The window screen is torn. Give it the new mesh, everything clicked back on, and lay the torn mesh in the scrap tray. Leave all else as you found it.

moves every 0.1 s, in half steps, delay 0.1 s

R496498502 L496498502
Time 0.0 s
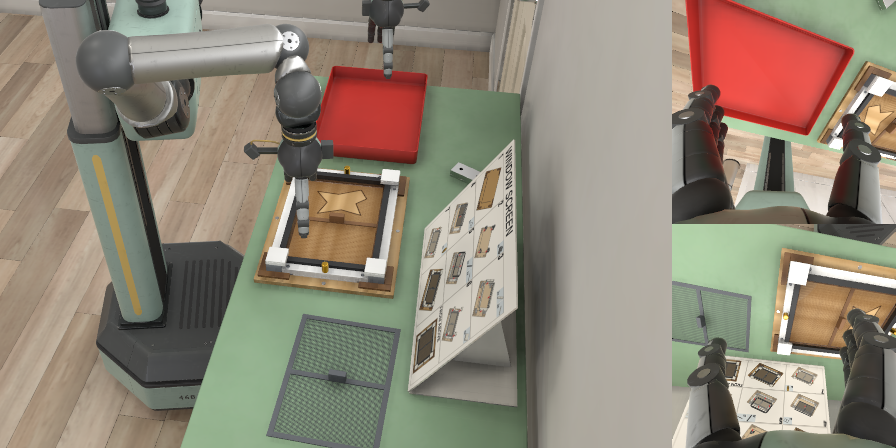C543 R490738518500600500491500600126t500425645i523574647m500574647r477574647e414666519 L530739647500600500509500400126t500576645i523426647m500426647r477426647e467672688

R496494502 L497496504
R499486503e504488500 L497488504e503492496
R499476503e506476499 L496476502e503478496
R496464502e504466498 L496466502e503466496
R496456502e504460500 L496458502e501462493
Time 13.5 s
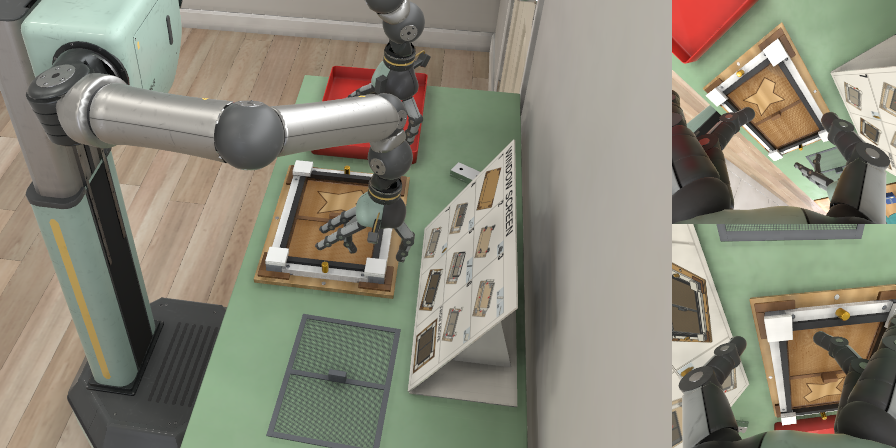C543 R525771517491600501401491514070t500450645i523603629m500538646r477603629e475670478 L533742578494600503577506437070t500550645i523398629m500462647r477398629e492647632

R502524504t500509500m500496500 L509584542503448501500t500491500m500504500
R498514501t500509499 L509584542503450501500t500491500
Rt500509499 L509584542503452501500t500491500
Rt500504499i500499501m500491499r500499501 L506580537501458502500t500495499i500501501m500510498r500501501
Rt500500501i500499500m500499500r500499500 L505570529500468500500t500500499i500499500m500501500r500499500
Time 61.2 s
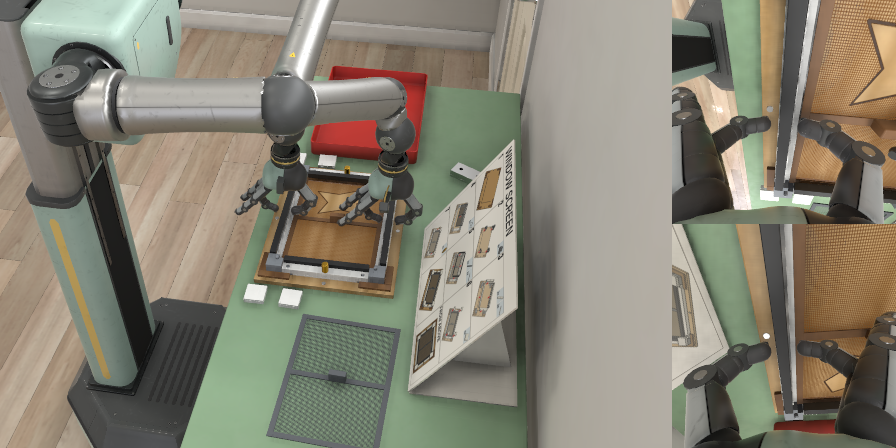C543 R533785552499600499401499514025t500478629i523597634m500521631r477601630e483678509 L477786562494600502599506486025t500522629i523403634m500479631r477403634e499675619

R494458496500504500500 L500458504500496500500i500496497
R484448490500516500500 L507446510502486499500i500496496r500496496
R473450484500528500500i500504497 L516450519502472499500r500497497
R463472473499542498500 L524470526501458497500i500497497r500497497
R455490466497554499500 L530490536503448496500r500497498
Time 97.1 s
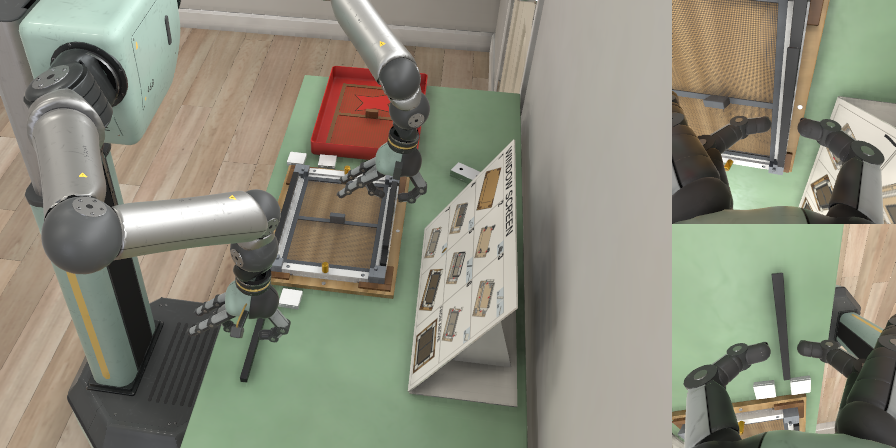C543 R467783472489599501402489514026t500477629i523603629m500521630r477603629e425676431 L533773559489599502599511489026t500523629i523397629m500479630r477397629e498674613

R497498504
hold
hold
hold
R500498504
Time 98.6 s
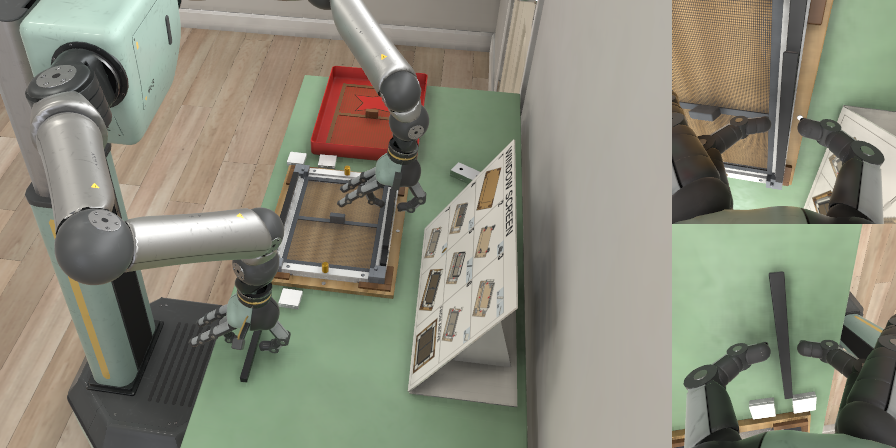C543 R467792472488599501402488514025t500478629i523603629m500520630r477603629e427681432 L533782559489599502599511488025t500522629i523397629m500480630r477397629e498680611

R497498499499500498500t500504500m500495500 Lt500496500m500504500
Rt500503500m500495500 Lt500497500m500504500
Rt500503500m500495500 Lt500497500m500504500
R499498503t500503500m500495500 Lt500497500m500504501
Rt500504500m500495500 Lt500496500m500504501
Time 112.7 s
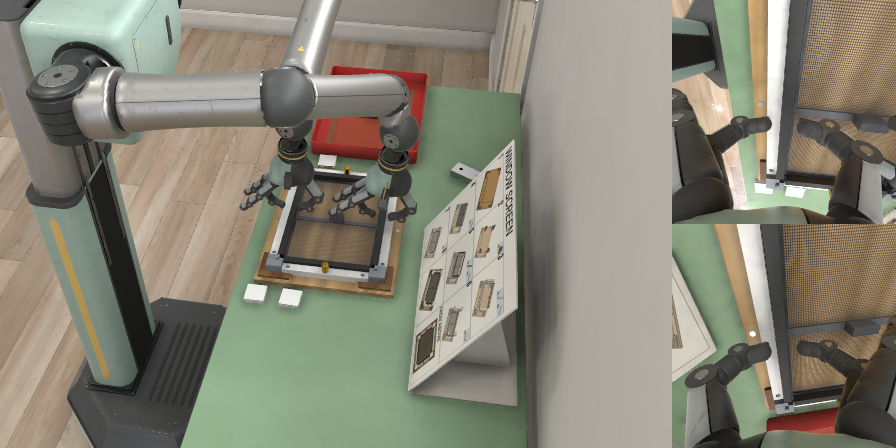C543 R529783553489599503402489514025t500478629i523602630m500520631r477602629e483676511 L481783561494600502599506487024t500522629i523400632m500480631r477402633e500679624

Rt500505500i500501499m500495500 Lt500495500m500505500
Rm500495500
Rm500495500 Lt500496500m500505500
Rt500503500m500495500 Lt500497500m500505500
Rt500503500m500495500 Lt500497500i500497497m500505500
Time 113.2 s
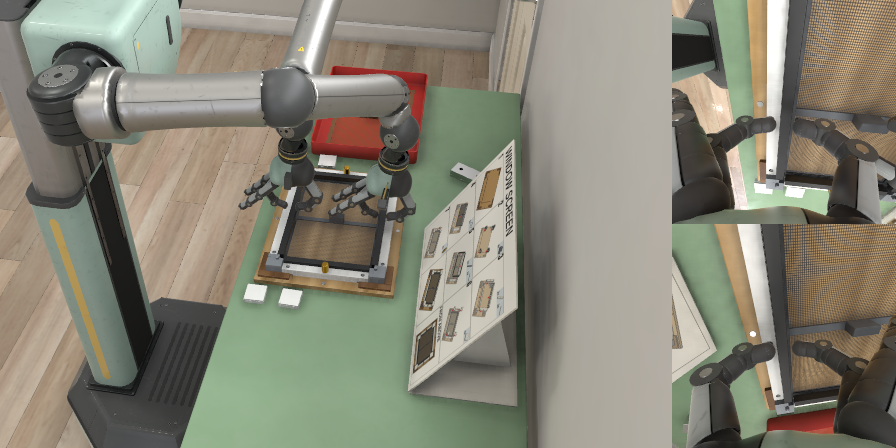C543 R529783553489599503402489514014t500483629i523603629m500514631r477603629e483676511 L481783561494600502599506487014t500518629i523400632m500486631r477399631e500679624

Rt500503500m500495500 Lt500497500m500505500
Rt500504500m500495500 Lt500496500m500505500
Rt500504500m500495500 Lt500496500m500505500
Rt500504500m500495500 Lt500496500m500505500
Rt500504500m500495500 Lt500495500m500504500
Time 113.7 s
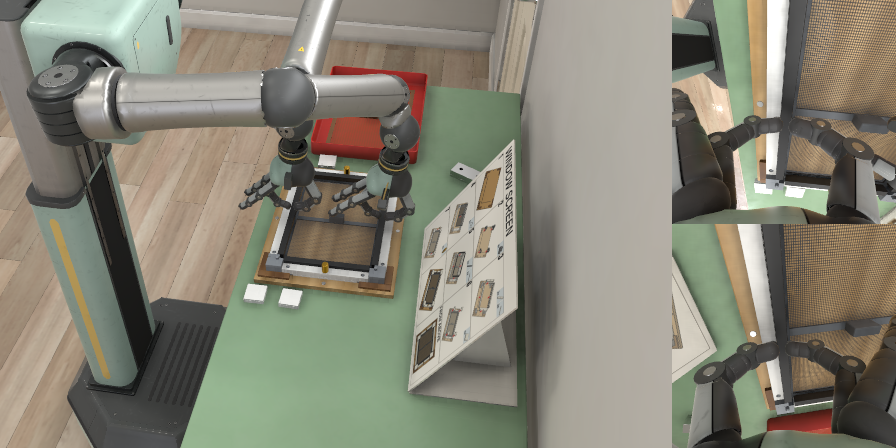C543 R529783553489599503402489514003t500487629i523603629m500507631r477603629e483676511 L481783561494600502599506487002t500513630i523401632m500493631r477399631e500679624

Rt500505500 Lt500495499m500503500
Lt500495499
Rt500505499 Lt500497499
R498500501t500502498i500499501m500495497r500499501 L497500499t500496497i500498498m500508495r500500499
R498506501t500508494i500495504m500487491r500497503 L497506499t500490493i500501500m500517488r500502502
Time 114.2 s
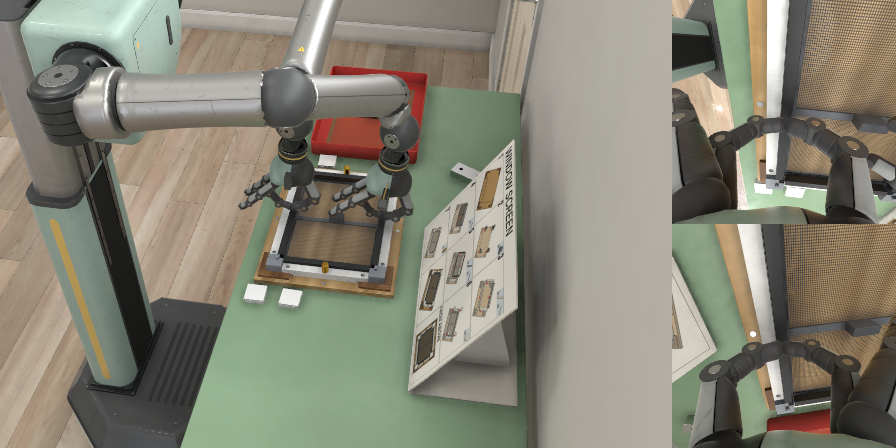C543 R529783553489599503402489514000t500491630i523603629m500505632r477603629e483676511 L481783561494600502599506487000t500509629i523401632m500495631r477400631e500679624

R497510499t500513490i500494505m500479483r500494505 L498512501t500485488i500503503m500524480r500505504
R497512499t500516488i500494505m500475479r500492506 L498514501t500484488i500505504m500524479r500506505
R497512499i500494505m500476480r500493505 L498512501t500485489i500505503m500524481r500506505
R497508499i500494505r500494505 L498508501i500505503r500506505
R497502499i500493505r500493504 L498502501i500505503
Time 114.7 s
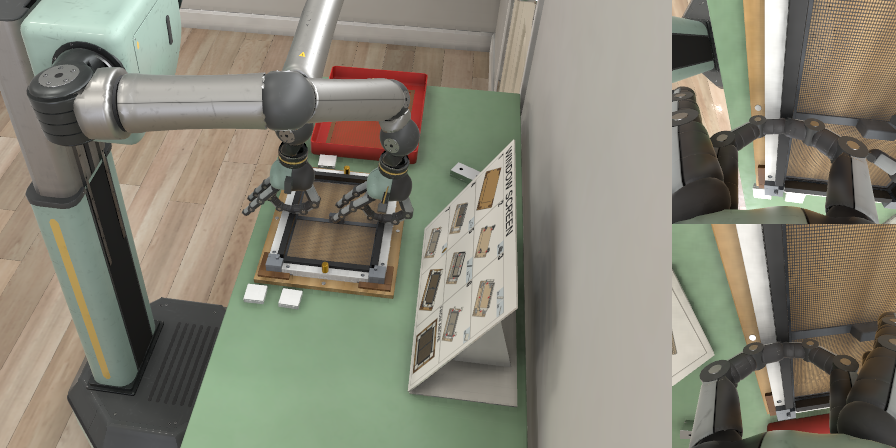C543 R529786553490599503402489514000t500492628i523596635m500503629r477594636e483678511 L481786561494600502599506487000t500508627i523408638m500497629r477407637e500681623

R497490499i500493504r500493504 L498490501i500507504r500503502
R497480499i500493504r500496503 L498480501i500507504
R497482499i500493504 L497482499i500507504
R496490500i500493504 Li500506503r500499499
Ri500493504 Li500505502
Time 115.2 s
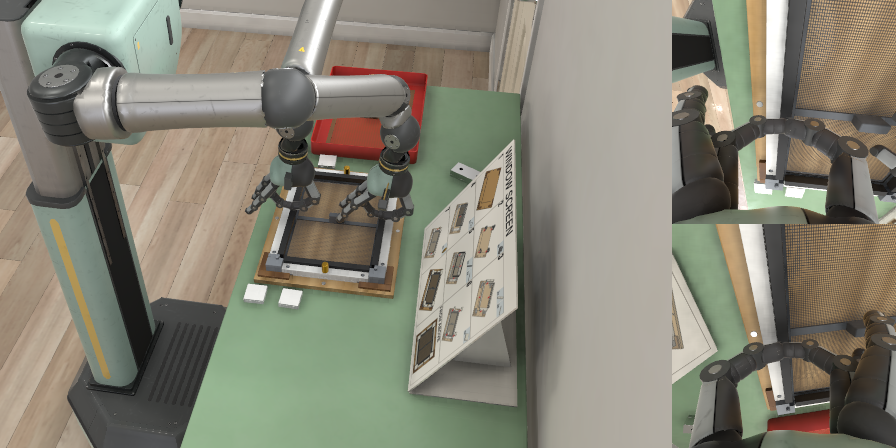C543 R529783553489599503402489514000t500492628i523584642m500503629r477588641e483676511 L480783561494600502599506487000t500508628i523417643m500497629r477413641e500679624

L500498500i500504502
R498496501i500496502 L500494500i500503501
R497480499i500498501 L498478501e499482503
R494464496 L498464505e499470507
R477454484501500497500i500499500 L503456525499500498500
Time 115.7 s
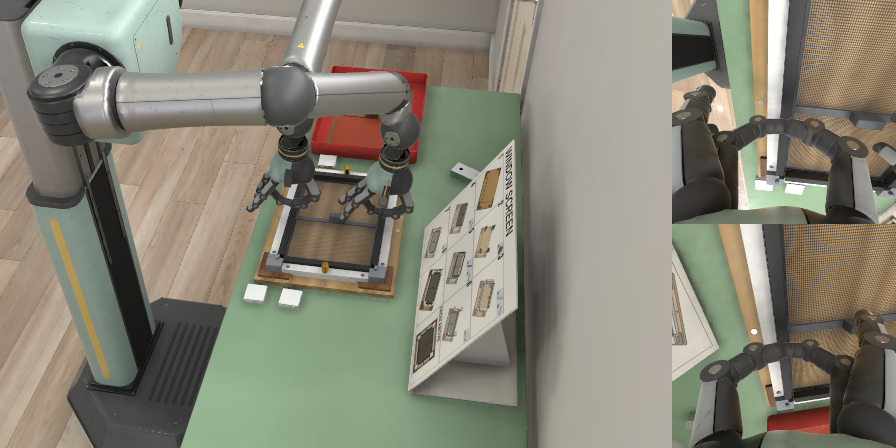C543 R529779553489599503402489514000t500492628i523579645m500503629r477589640e483673509 L481779562494600502599506487000t500508628i523422645m500497629r477416643e499675624

R459458469500500496500 L508458549500500496500
R444472451497500495500i500499500 L514470571500500496500
R435484442497500493500 L518484585500500496500
R430490440498500492500 L516492581500500496500
R431494444499500494500 L511494566500500496500
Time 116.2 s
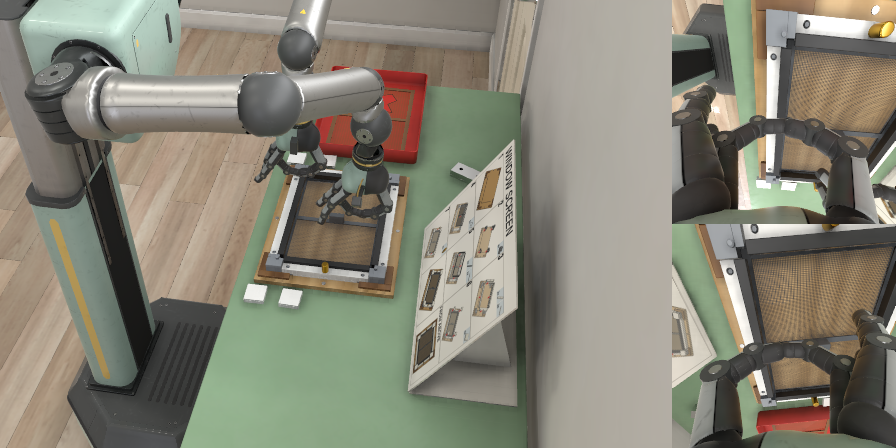C543 R515773540496600501401496514000t500492628i523578645m500503629r477589640e478665487 L485772580498600501599502487000t500508628i523422645m500497629r477416643e498670644

R438494448498500496500 L508494549
R448496456498500496500 L505496533
R460496466498500496500e479490466 L501498517
R472498478 Le498494501
R486498489 L498498501
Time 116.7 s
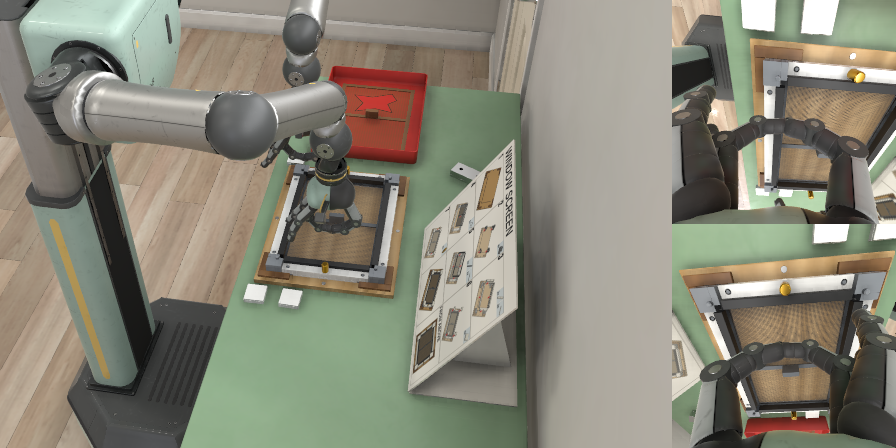C543 R503772530500600500401500514000t500492628i523578645m500503629r477589640e472663475 L486772588499600501599501487000t500508628i523422645m500497629r477416643e496669653

R495498498500500500500
hold
R498498501
L498498501499500498500t500486491m500523484r500497498
Lt500495502i500495498m500514496r500493496
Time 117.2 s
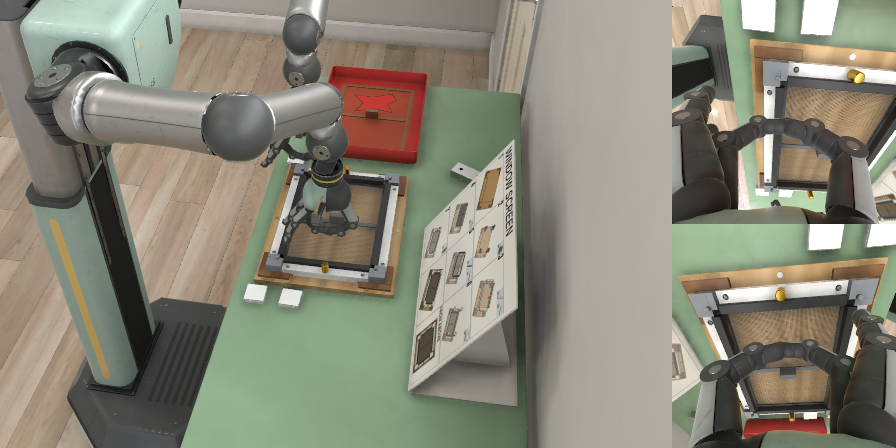C543 R502772529500600500401500514000t500492628i523578645m500503629r477589640e471662473 L486772588499600501599501487000t500508628i523422645m500497630r477416643e496668653

Lt500517517i500487493m500486516r500487491
Lt500548520i500483490m500454521
Lt500560513i500480487m500431512r500485488
Lt500551504i500485489m500447505r500491492
Lt500531497m500466495r500494494
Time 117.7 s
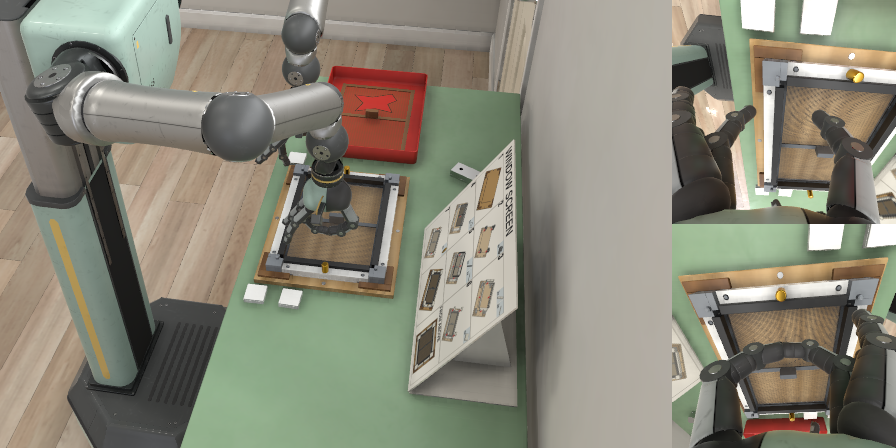C543 R502772529500600500401500514000t500492628i523578645m500503629r477589640e471662473 L486772588499600501599501487101t500559649i523400631m500440651r477402633e496668653

Lm500486496
Lt500508497i500497497
Rt500514491m500477484
Rt500505502i500505498m500486496r500502498 Lr500496496
Rt500483517i500513493m500514516r500507495 Lt500503499
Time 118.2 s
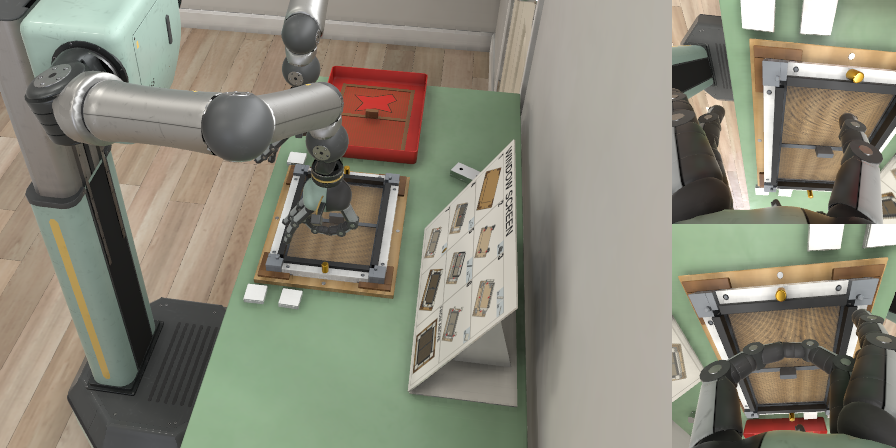C543 R502772529500600500401500514000t500492629i523578645m500503631r477589640e471662473 L486772588499600501599501487126t500574645i523400631m500426647r477402633e496668653

Rt500452520i500519488m500546521r500508494
Rt500440513i500519487m500569512r500514488
Rt500449504i500515489m500553505r500510491 Lr500496496
Rt500469497m500534495r500508493
Rr500507494
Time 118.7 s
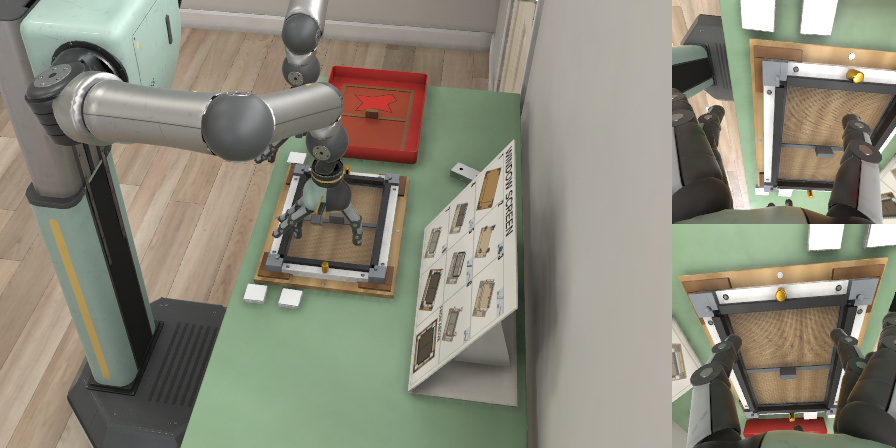C543 R502772529500600500401500514111t500437648i523601631m500565650r477598634e471662473 L486772588499600501599501487126t500576645i523400631m500426647r477402633e496668653

Rt500493497
R495498498t500502498m500501498r500503497 L497500504t500497500i500498498m500502500r500495495
R482498491t500506498m500496499 L494500512t500494500m500505500
R469498481t500510499m500492500 L491498524500502500500t500491500m500509500
R453498471t500510499m500490500 L487498539t500490500m500510500
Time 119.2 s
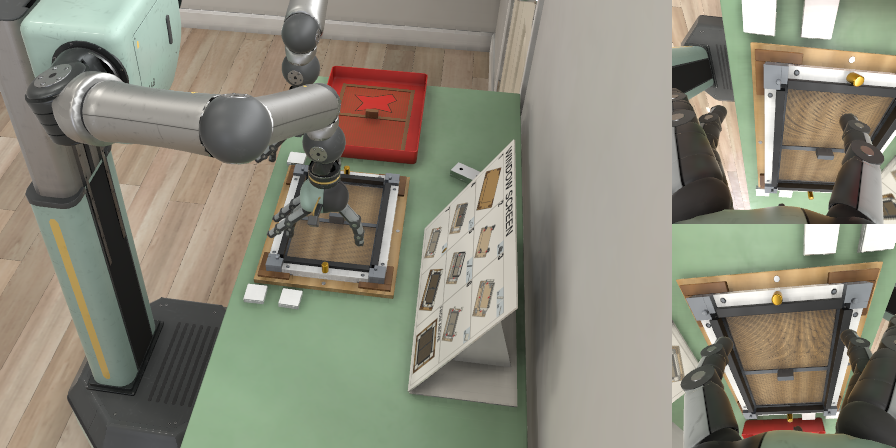C543 R499772527500600500401500514116t500435645i523603629m500568647r477602629e469662470 L486772591499600501599501486121t500570645i523400632m500432647r477402633e495668655

R438498463t500508500m500489500 L485498549t500489500m500510500
R429500456t500507500m500489500 L484498556t500491500m500510500
R428500455t500505500m500489500 L485500558500502500500t500493500m500510500
R428498455t500505500m500489500e457498452 L485502558t500494499m500510499
R428500455t500505500m500489500e455500452 L484504556502502499500t500494499m500510499
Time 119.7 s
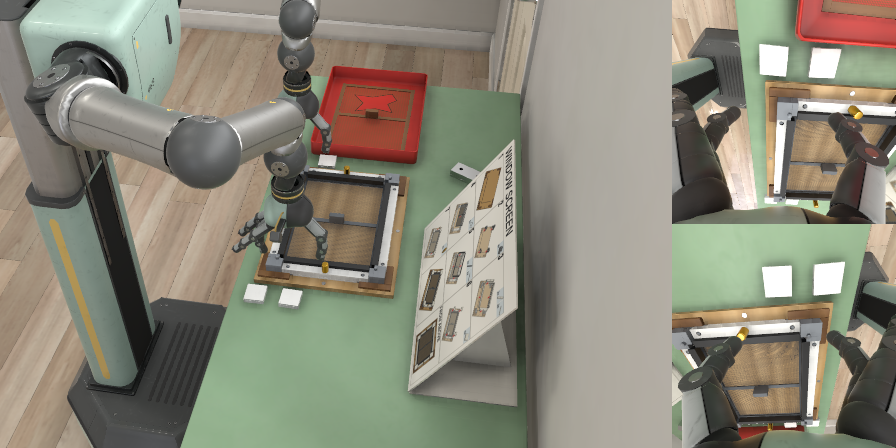C543 R482772517500600500401500514092t500444645i523603629m500554647r477602629e461662459 L482772604499600500599501485096t500559645i523400632m500445647r477402633e490669668

R429506456500498500500t500507500m500489500e451514448 L485514553t500493500m500510500
R434516458t500508500m500488500e453538447 L489524547t500492500m500511500
R452530469t500508500m500488500e469546462 L492534530t500492500m500512500
R472540482t500508500m500495500e491534485 L497536512t500491500m500510500
R488540493t500508500m500495500e504528498 L497532504t500491500m500505500
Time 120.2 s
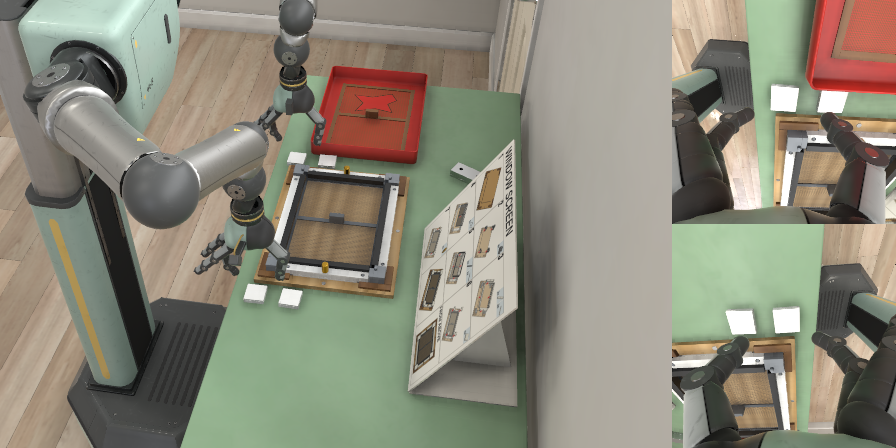C543 R466778506500600500401500513066t500453645i523603629m500536647r477602629e448670445 L480779616499600501599501484068t500549645i523400632m500463647r477402633e484674680

R497530499t500508500m500498500e504532498 L498522501t500491500m500503500
R498516501t500508500 L498510501t500492500m500502500
Rt500503499i500499501m500493499 Lt500496500
Rt500512498i500496503m500479495r500496504 Lt500496500
Rt500502500i500499500m500501500r500501500 Lt500499500m500501500
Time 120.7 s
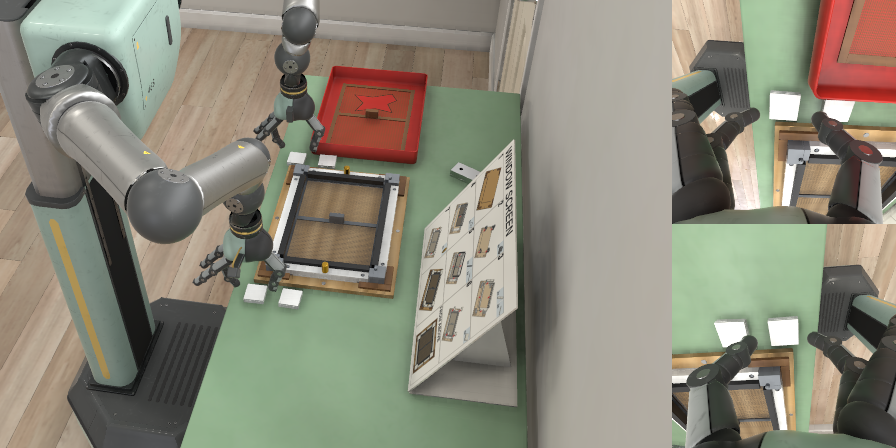C543 R465782506500600500401500513048t500462645i523602630m500528646r477602629e449674444 L479782616499600501599501485056t500540645i523400632m500466647r477402633e484676680

R498502501t500502500m500506501 L500502500t500494499i500498498m500510498r500497497
R498512501 L500514500t500497500i500497497m500501500r500495496
R498524501i500501499 L497526504498502501500t500496499i500497498m500505499r500496496
R498532501i500500501e502534499 L498532505t500499500i500496496m500495501r500495496e501516502
R496530502t500502500i500501500m500497500r500501499 L498530505t500498500i500497497m500501500
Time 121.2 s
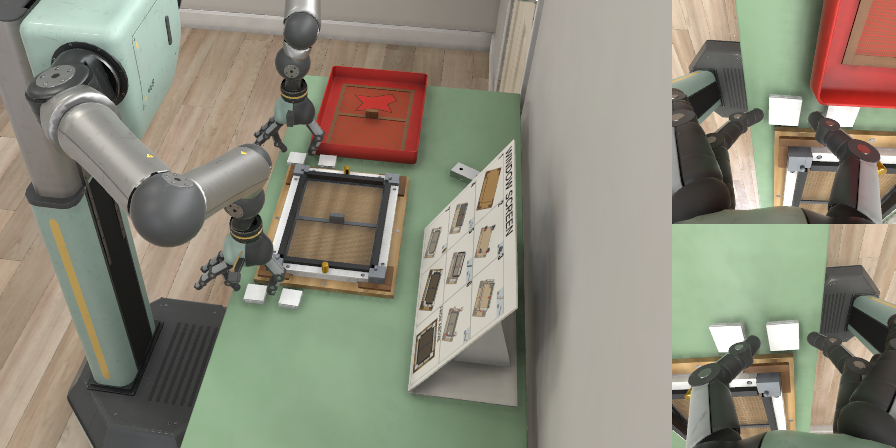C543 R465787506500600500401500513052t500465645i523602629m500534647r477601630e449679445 L480787617499600501599501484048t500536645i523399631m500470646r477401632e484679680

R496520500t500505500m500495500e498528496 L498520501t500495501m500504501
R497510499m500495500 L498510501t500495500m500505500
Rt500505500m500495500 Lt500495500m500505500
Rt500505500m500495500 Lt500495500m500505500
Rt500505500m500495500 Lt500495500m500505500
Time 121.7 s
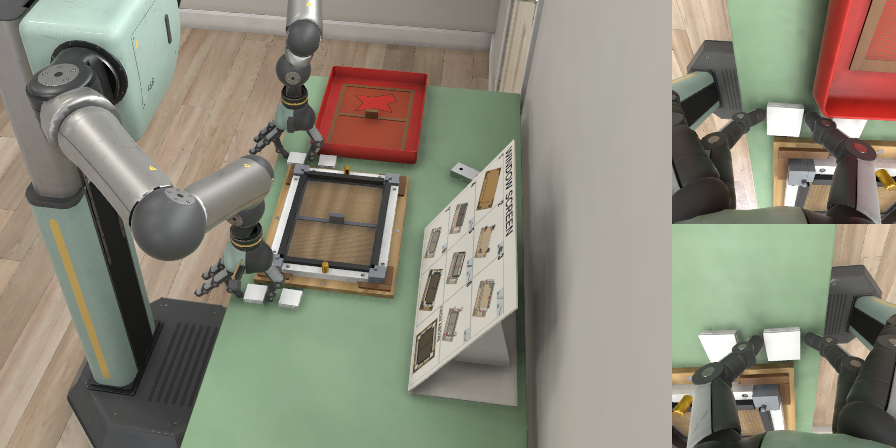C543 R465790506500600500401500513041t500470645i523602630m500528647r477601631e449682444 L480790617499600500599501484040t500531645i523398629m500474646r477399630e485681679

Rt500505500m500495500 Lt500495500m500505500
Rt500501500m500499500 Lt500499500m500502500
R498498501t500505499i500499501m500491498r500501499 L498500501t500495499i500502502m500509498r500501500
R498492501t500509497i500496503m500483495r500497502 L498494501t500490497i500506505m500517495r500503503
R498480501t500513496i500493506m500479493r500494505 L498482501t500487496m500520493r500506505
R498464501i500493506r500493506 L496464502i500506505r500507505
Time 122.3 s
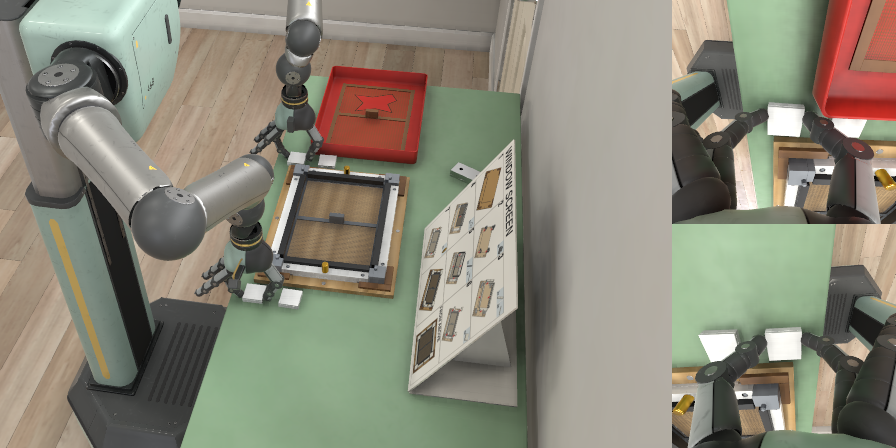C543 R465789506500600500401500513035t500472645i523600632m500525647r477598633e449681444 L480789617499600500599501484035t500529645i523401632m500476646r477402633e484680680

R499448503t500513496i500494505m500480493r500495504 L496448497t500486496i500506505m500520493r500507505
R505432511i500493505r500496503 L501432488i500507505r500506505
R511430524r500496502 L505428473i500507505r500507504
R527450547i500496503r500497502e544460541 L513448448500498500500i500507504e527460450
R537476564i500496502 L518474430500496500500i500507504r500501501
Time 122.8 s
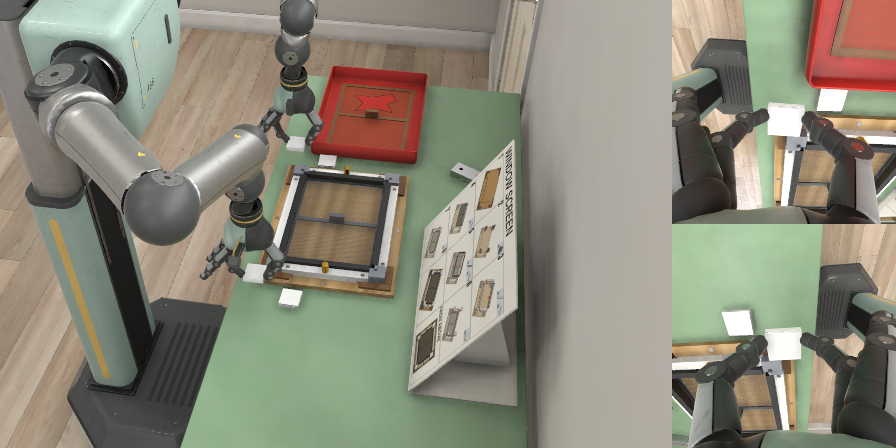C543 R467774510500600500401500513035t500473645i523590639m500525646r477589640e452671447 L481774612499600500599501484034t500529645i523410639m500477646r477412641e486670676

R537496564498502501500i500496502r500496503 L519498432i500506504
R530510554i500498501r500497502 L513510443501498502500i500507504
R515520531i500496502r500499501 L506520466
R502522513i500495503r500501499 L498522486i500502501r500498499
R495514504 L496514497i500501500
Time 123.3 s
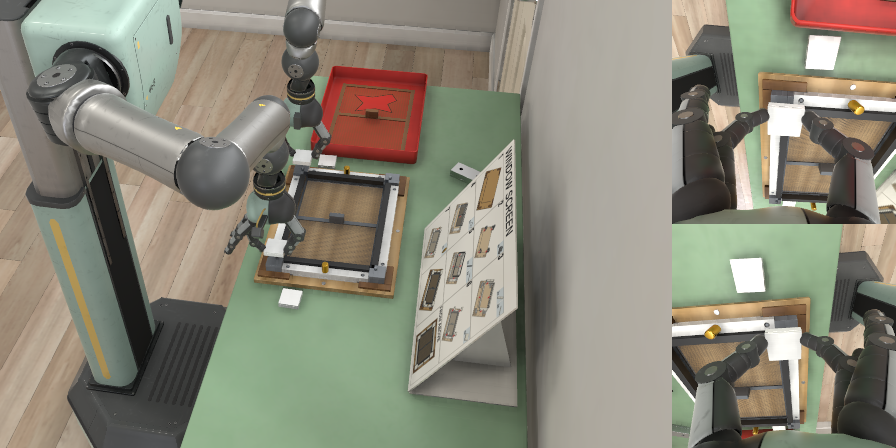C543 R476775523500600499401500514034t500473644i523587641m500525646r477586642e463672459 L485775598498600501599502486034t500529645i523418644m500477646r477413641e493671662

hold
Rr500498501
R500500500 Li500502501
R500502500502500499500r500496502 L498502501
R500510500507498501500 L498508501496500500500
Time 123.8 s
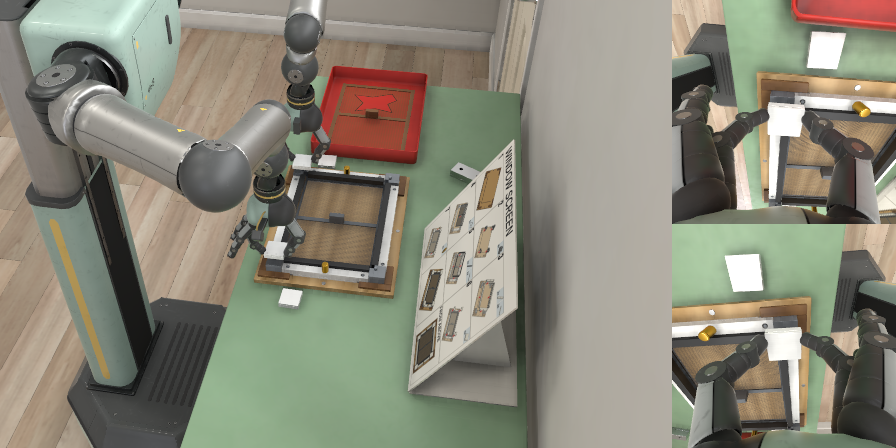C543 R475777523500600499401500514034t500473644i523582644m500525646r477586641e464673459 L485777598499600501599501486034t500529645i523420644m500477646r477411640e493672662

R501516502508496503500 L498516501494498501500
R500516500r500497501 L498516501
R500514500502500499500 L498516501
R498514501r500496502 L498514501
R498514501r500496502 L497514499
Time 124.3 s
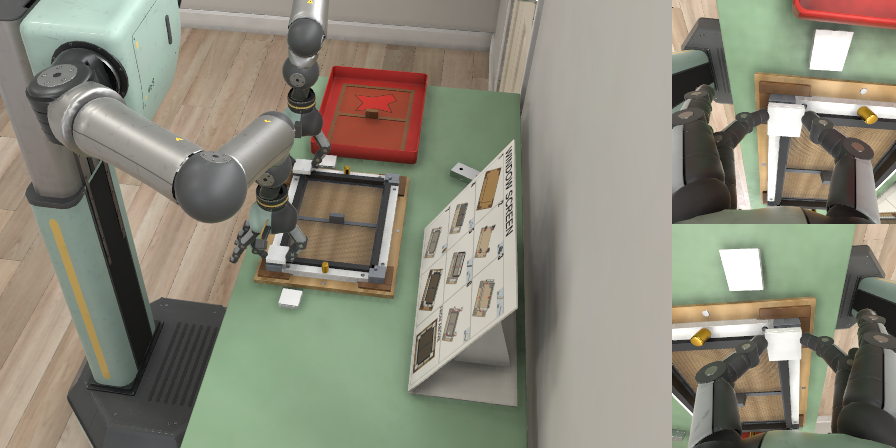C543 R476781523499600503401499513034t500473644i523582644m500525646r477581643e462677457 L485781598498600498599502487034t500529645i523421645m500477646r477411640e493675664

R498510501 L497510499
R498510501 L498512501
R498510501
R498508501t500509498m500485496 L498510501t500491498i500501500m500515496
R498502501t500502500m500495499 L498504501t500498500i500501500m500505499
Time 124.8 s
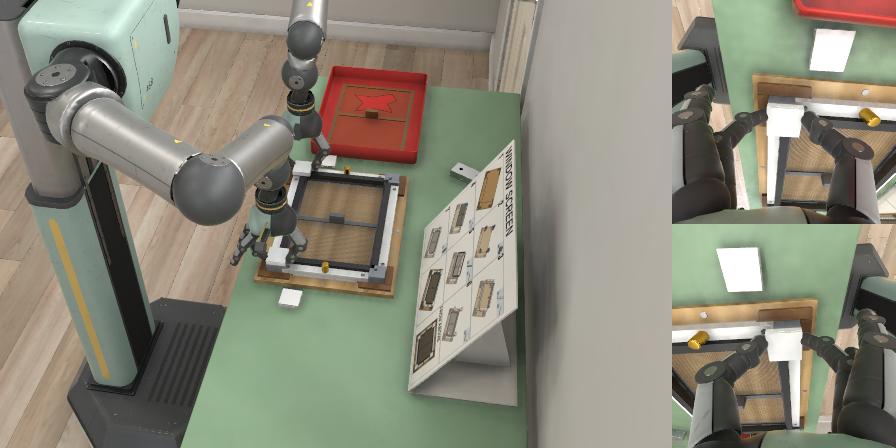C543 R476782523500600504401500513034t500473644i523582644m500525646r477578645e462678457 L485782598499600498599500487034t500528644i523421645m500476646r477411640e493676664

R498498501t500499500m500500501r500501500 L498500501t500501500i500499500m500501500
Rm500501500 Lt500501500i500499500m500499500
Rt500499500 L496500500t500502500
Rt500498500m500500499r500499500 Lt500502500
Rt500496500m500502499r500499500 Lt500505501m500498500
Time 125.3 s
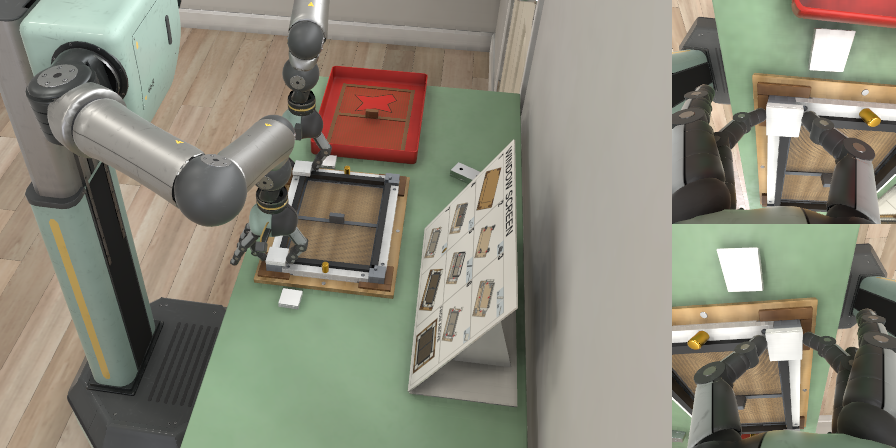C543 R476782523499600504401499513038t500472644i523582644m500528647r477579645e462678457 L485782598499600498599501487038t500529644i523421645m500473647r477411640e493676664

Rt500491501i500508495m500507500r500509495 L498500501t500509501i500491495m500492500r500495496
Rt500490501i500512493r500514492 Lt500510501i500484490r500493495
Rt500490501i500513492r500517489 Lt500511501i500483489r500492494
Rt500492500i500511492m500502500r500513491 Lt500509501i500487491r500491493
R499492498t500494500r500511492 L500494500t500508500i500490492m500499500
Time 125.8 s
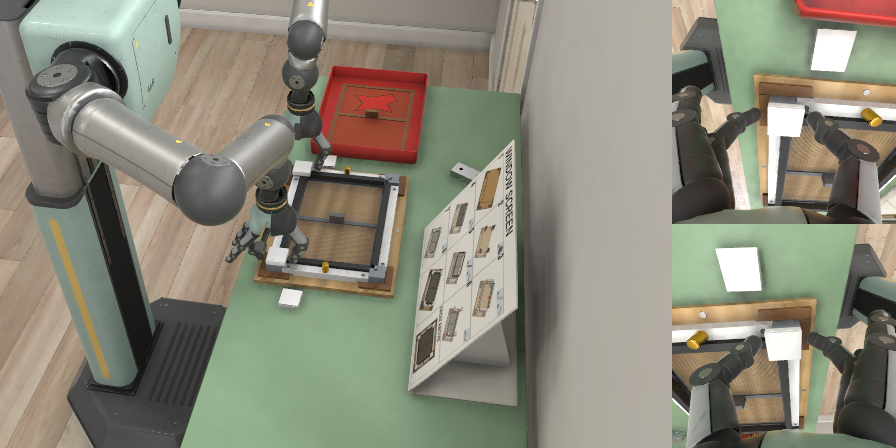C543 R476782523499600504401499513053t500464645i523594637m500534646r477592637e462678457 L484781598498600498599501487053t500537645i523406636m500466647r477404635e493676664

R499476498i500504497 L500478500t500506500e498480501
R502462490t500501500i500505496r500505496 L504462509t500499500i500495496r500496496e492468511
R509454467497502499500t500504500 L519454531t500495500
R518462445497504499500r500502498 L535462550502498499500t500493500
R526484428496506500500i500504496e457484461 L548484564504496498500t500495500
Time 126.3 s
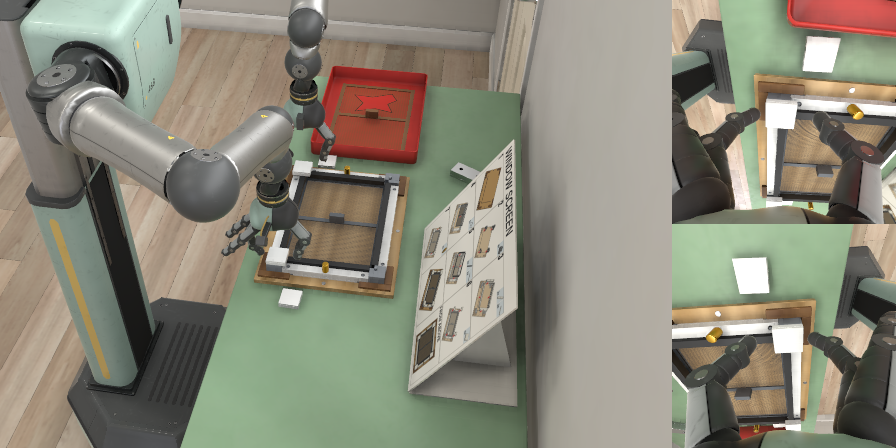C543 R477775520500600503401499513056t500461645i523599633m500534646r477601630e459673454 L487775601498600498599501487057t500541645i523397629m500466647r477400632e490670668

R526508424496506500500i500503497e461498465 L550508563504496498500r500498498
R521530441497504499500e476514478 L538530548504498498500
R512544465497502499500 L523542529
R502542486 L508542512r500497498
R499530498 L500530504r500495495
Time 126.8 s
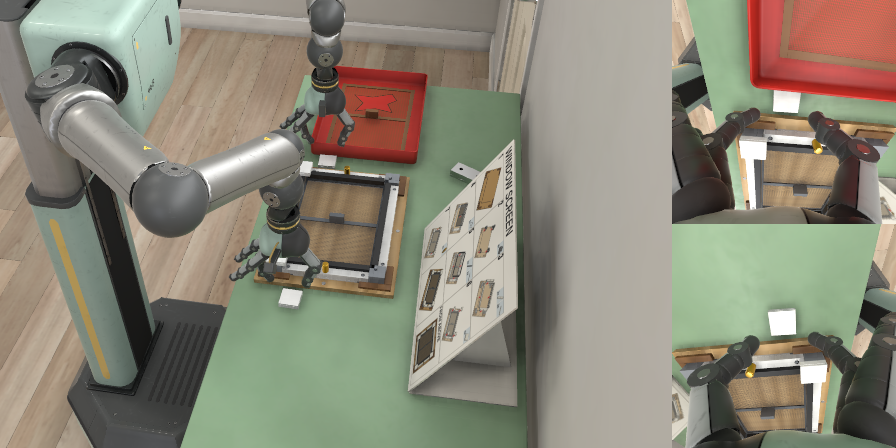C543 R483778503500600500402500517053t500463645i523599632m500534646r477602629e451674446 L497778614499600500599501489053t500536645i523397629m500466647r477402634e485673678

Lr500496496
L496502500r500497497
Lr500498498
hold
R498504501 L499504498
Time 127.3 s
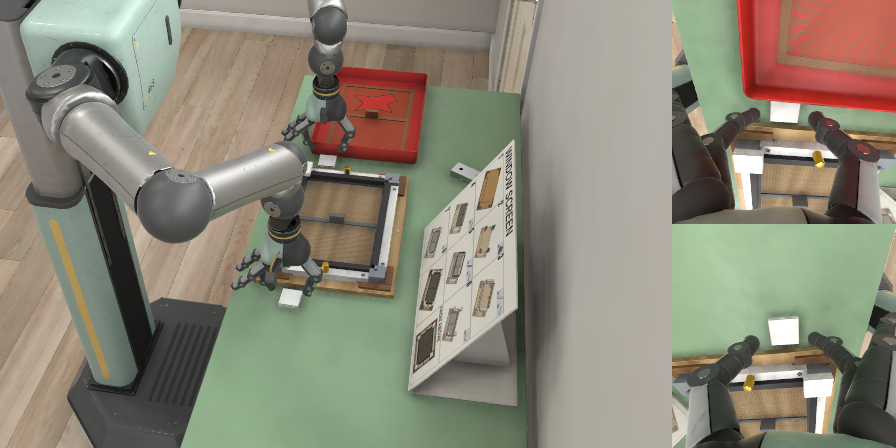C543 R483782503500600500402500517053t500463645i523599632m500534646r477602629e451676446 L498782615500600500599501489053t500536645i523397629m500466647r477398629e485675678

R497518499 L499516498
R496528500 L500528500
R496532500 L498534501
R498528501500502500500t500502500m500497500 L497528499t500497500m500503500e507514488
R498518501t500505500m500495500 L497518499500500500500t500495500m500505500e506506490
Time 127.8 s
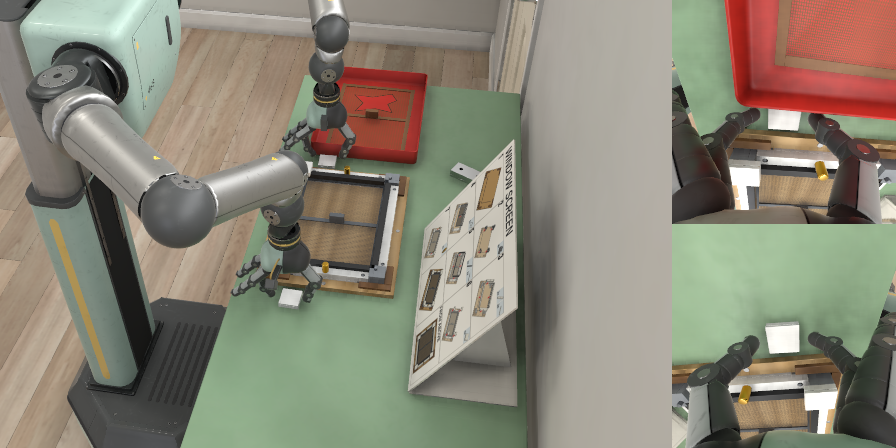C543 R483789503500600500402500517053t500464645i523599632m500534646r477602629e453680447 L498789615499600501599501489052t500536645i523397629m500466647r477398629e487679676

R497508499 L498508501t500495500
Rt500505500m500495500 Lt500495500m500505500
Rt500505500m500495500 Lt500495500m500505500
Lt500495500m500505500
R500500500t500505500m500496500 Lt500495500m500505500
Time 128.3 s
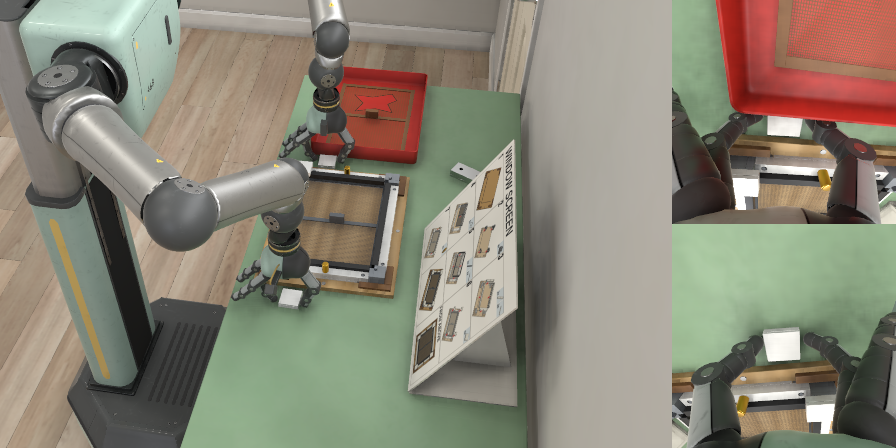C543 R482791503500600500402500518043t500469645i523599632m500529646r477602629e453681447 L498790615500600501599501489044t500532645i523397629m500470646r477398629e487679675

Rt500505500m500495500 Lt500494500m500505500
R498498501 L496500502m500505500
R498490501t500502500m500497500 L496492502t500494500m500505500
R498478501t500506498i500501499m500489497r500496503 L496480502t500496499i500501501m500505499r500500501
R498458501t500511497i500498502m500482494r500494505 L497460499t500492497i500503503m500513496r500503503
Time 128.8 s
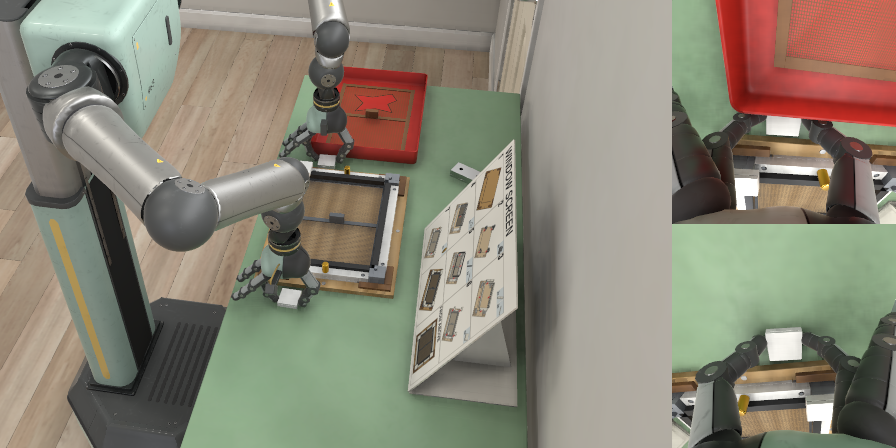C543 R483790503500600500402500518037t500472645i523599632m500527647r477602629e453680447 L498790615499600501599501489037t500528646i523397629m500474647r477398629e487679676

R503440501t500512496i500495504m500480493r500494505 L503442496t500488496i500506505m500521493r500506505
R519428507500498500500t500513496i500494505m500480493r500494505e504456509 L516428488i500507506r500506505
R540432514i500494505m500481494r500494505 L534430478t500487496i500507505m500521493r500506505
R566456522i500494504r500493505 L556456465i500506505r500506505
R583480527500498500500r500493504 L572478455501502502500i500507505r500507505
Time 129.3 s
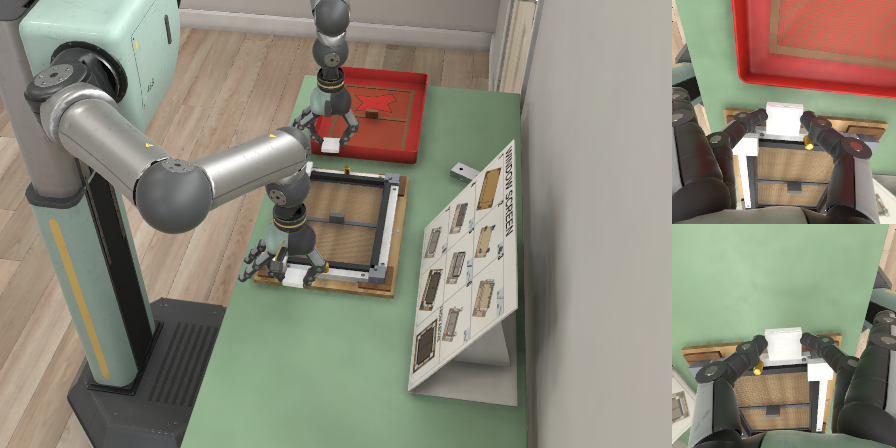C543 R489773505500600500402500517035t500473645i523593637m500525646r477594636e455671450 L503773611500600500599500489034t500527645i523405636m500475646r477404634e488669673

R591492530m500480494r500493504 L576492451i500507504r500507505e532490432
R590496531500498500500r500493504 L578496450500502500500r500507504
R585498531499496498500r500493504 L576496451501502497500i500505503r500507504
R582500528r500493504e545498563 L571500453i500507504r500506503
R572506526r500494503 L561506460499502498500i500507504r500506503
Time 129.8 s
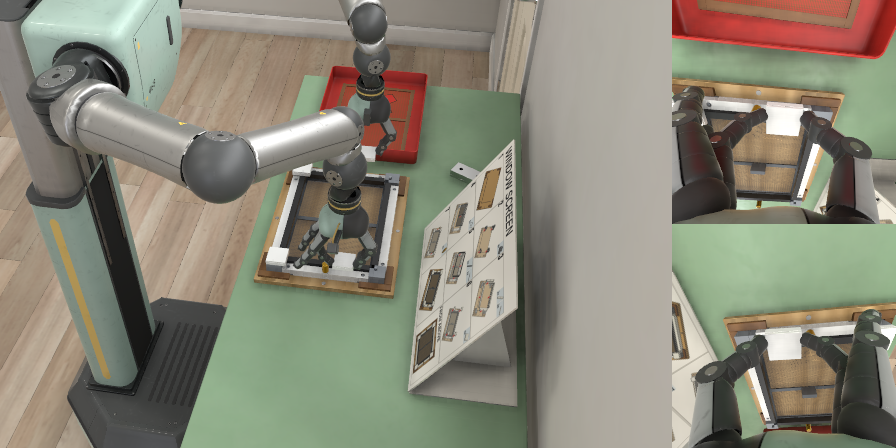C543 R512772512499600500401499515035t500473645i523585643m500525646r477584642e466670462 L523772599499600501599501488034t500527645i523413641m500475646r477413641e494668658

R556512520 L547514469i500504502r500506503
R529522511 L525522484i500502501r500505503
R511522504 L507522492
R501510502 Li500502501r500503501
Lr500501500
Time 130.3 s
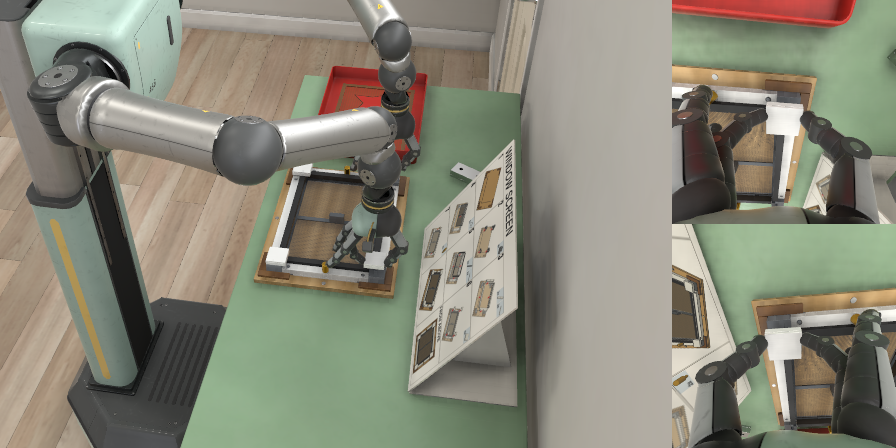C543 R525776516500600500401500515035t500473645i523585643m500525646r477579645e473673473 L534776591499600501599501487034t500527645i523419644m500475646r477421645e498672647

hold
hold
R497510499507498501500 L500508500496500502500
R498518496513496500500 L501516502491500504500
R498518496 L498516501
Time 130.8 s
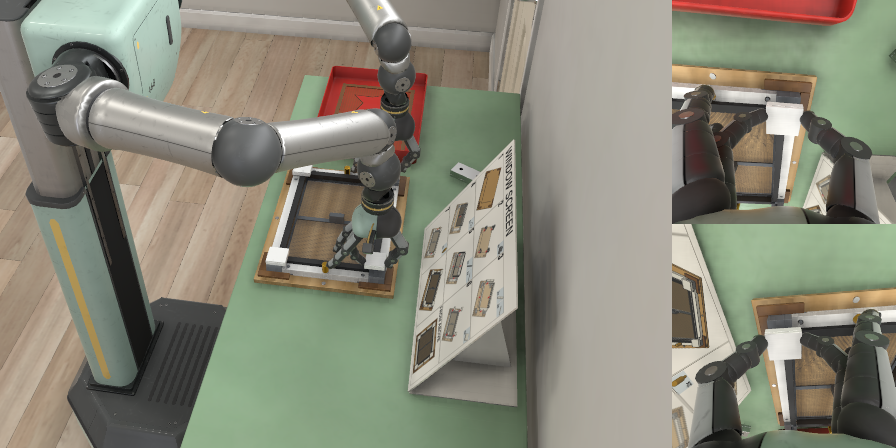C543 R525778516500600503401499514035t500473645i523585643m500525646r477579645e472675471 L534778591499600499599501487034t500527645i523421645m500475646r477422645e498674648

R497514499 L498514501
R496514502 L498514501
R498512501501500502500 L498514501
R498510501 L498510501
R496510502500500500500 L496508502
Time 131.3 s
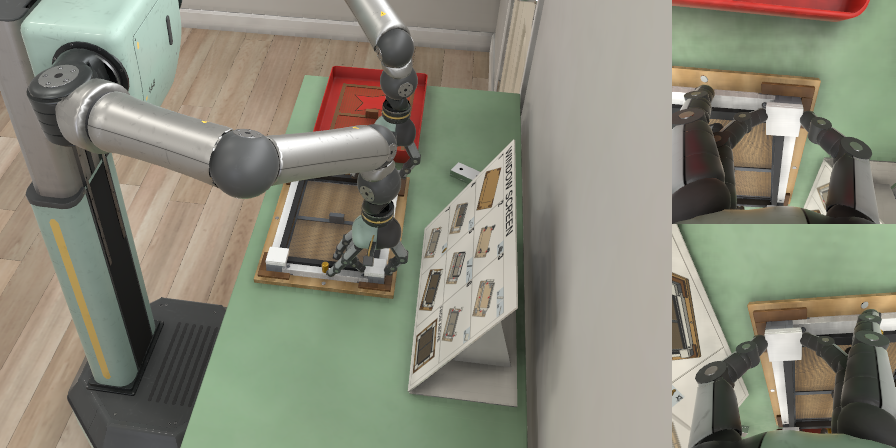C543 R525782516500600506401499513034t500473644i523585643m500525646r477579645e472677471 L535781591498600497599502487034t500527645i523421645m500475646r477422645e498676648

L496508502
Rt500510498i500503498m500485496r500499500 Lt500490498m500515496r500501500
R498502501t500503499i500501499m500495499 L498502501t500497499m500505499r500501500
R496498502t500499500i500501500m500501500r500501500 L498496501t500501500m500499500r500499500
R496498502r500501500 L496496502r500499500
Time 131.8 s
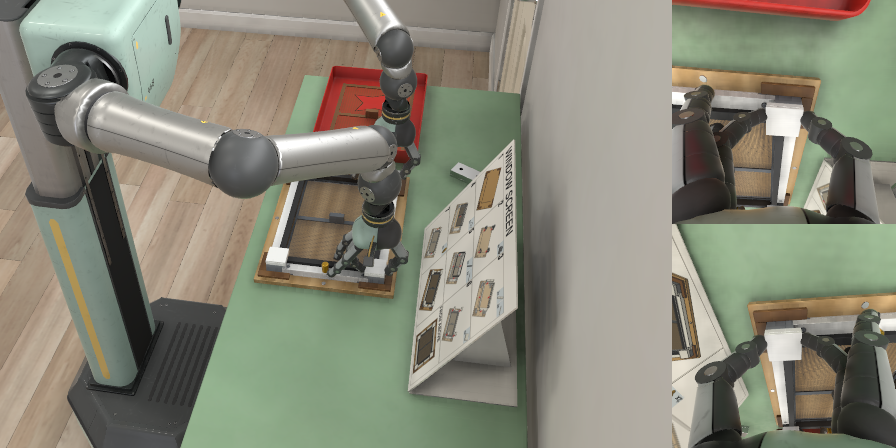C543 R525782516500600506401499513036t500472644i523583644m500526646r477578645e472677471 L535781591498600497599502487036t500528645i523421645m500474646r477422645e498676648

Ri500502499m500501500 Lt500501500
R497496499t500499500 Lt500501500m500499500
Rt500497500i500504498m500503500r500504498 Lt500503500m500497500
Rt500493500i500508495m500508500r500511494 L498498501t500507500i500492496m500493500r500492496
Rt500492500i500507496r500514492 Lt500508500i500486492r500486492
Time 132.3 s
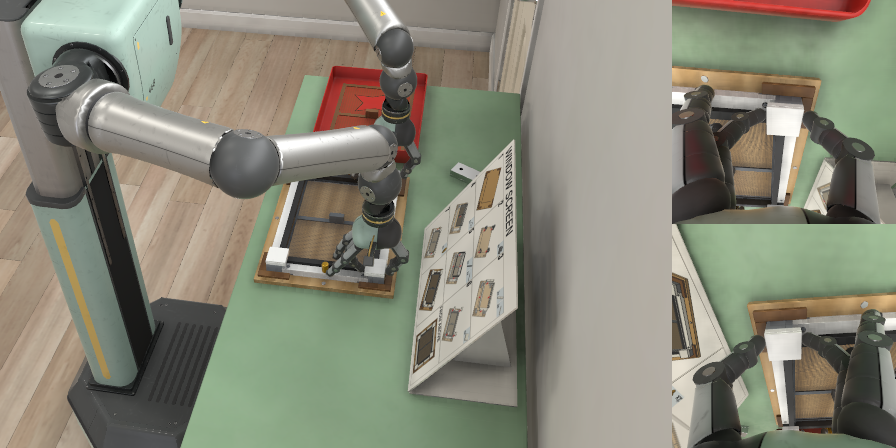C543 R525782516500600506401499513043t500469644i523587642m500529646r477582643e472677470 L534781591498600497599502487043t500531645i523420644m500471646r477420644e498676648

Rt500495500i500511492m500505500r500513492 Lt500505500i500486492r500482488
Ri500507495r500513491 Li500489492r500487491
R498492501i500508494r500510492 L498490501i500491493r500489492
R498474501i500507494r500507494 L498474501i500496496
R496454500r500503497 L496454502i500495496r500495496
